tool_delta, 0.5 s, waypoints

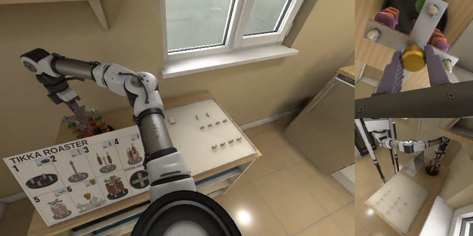R -443 423 436, 0 100 1, 86 0 -51, 30. Base. Head 8 47. Camera 655, 0 73 68, 100 0 0

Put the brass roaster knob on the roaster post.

R500500502500499627470 B500500500
